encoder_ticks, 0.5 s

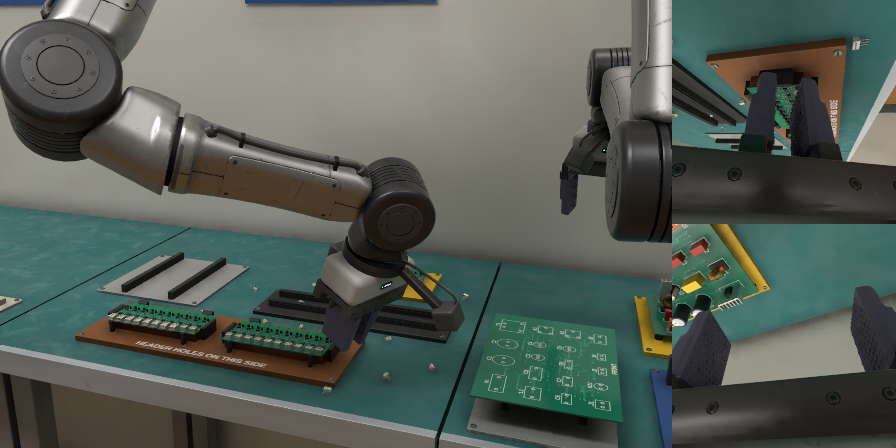R joints -31 4 -3 138 -1 -99 20, 215 -239 953, 13 -4 -99, 26 97 0, 94. L joints -46 8 -57 105 -53 -88 128, -55 42 853, 16 34 -93, -90 43 0, 15. Torso joints 541. Base. Camera -724 -172 1186, 91 31 -28, 32 -95 0
1693,2096,2015,3614,2040,920,2273,94,1526,2137,1398,3246,1448,1050,3507,15,541,0,0,2048

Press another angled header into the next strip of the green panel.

1693,2097,2016,3615,2041,918,2273,94,1547,2030,1424,3112,1411,1034,3628,15,541,0,0,2048
